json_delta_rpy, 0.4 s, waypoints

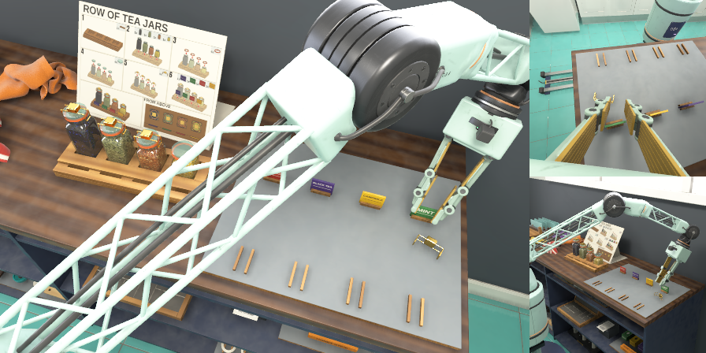R 648 -586 921, -46 19 -87, 35 94 2, 36. Base. Camera 50 -351 1656, 60 15 -78, 29 -96 4

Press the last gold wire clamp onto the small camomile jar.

{"arm": {"position": {"x": 4.7, "y": -46.9, "z": -18.4}, "rotation": {"roll": -1.0, "pitch": 0.4, "yaw": 0.0}}}
